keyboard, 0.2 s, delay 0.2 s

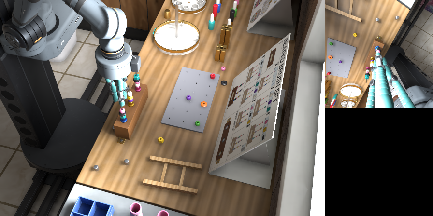R -150 945 790, 0 100 1, -65 0 -76, 16. Base. Camera 1122, -2 78 62, 100 2 0

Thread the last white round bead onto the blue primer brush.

> f19 x3
